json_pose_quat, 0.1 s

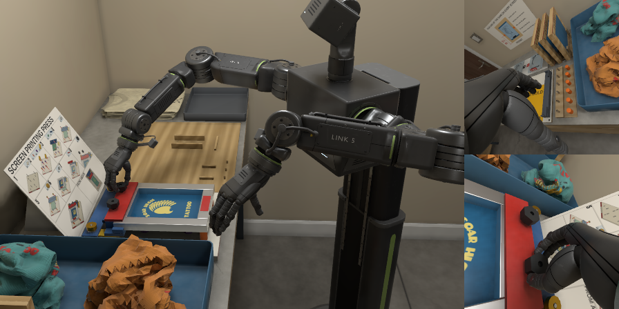R 585 -335 116, 0 0 -100, 92 39 0, 27, tips 12 19 104, 20 59 105, 5 59 105, -8 34 51, -17 33 47. L 501 285 360, 0 0 -100, -100 0 0, 81, tips 13 10 103, 18 -89 104, 3 -90 105, -11 -90 102, -24 -88 86. Base. Camera 873 1029 962, -38 -79 -48, -89 45 -2
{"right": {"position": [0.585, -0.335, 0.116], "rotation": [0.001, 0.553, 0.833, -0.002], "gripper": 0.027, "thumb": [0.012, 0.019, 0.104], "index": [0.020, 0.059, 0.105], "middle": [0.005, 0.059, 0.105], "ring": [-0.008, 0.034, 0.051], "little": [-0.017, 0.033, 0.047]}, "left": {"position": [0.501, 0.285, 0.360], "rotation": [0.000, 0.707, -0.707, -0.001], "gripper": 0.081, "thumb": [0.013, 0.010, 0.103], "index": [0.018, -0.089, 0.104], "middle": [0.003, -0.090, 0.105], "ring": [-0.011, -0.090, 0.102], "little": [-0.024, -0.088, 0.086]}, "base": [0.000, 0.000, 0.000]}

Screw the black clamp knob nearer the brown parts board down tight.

{"right": {"position": [0.585, -0.335, 0.117], "rotation": [0.002, 0.646, 0.764, 0.000], "gripper": 0.012, "thumb": [0.015, 0.043, 0.097], "index": [0.019, 0.047, 0.102], "middle": [0.005, 0.048, 0.101], "ring": [-0.008, 0.034, 0.050], "little": [-0.017, 0.033, 0.045]}}
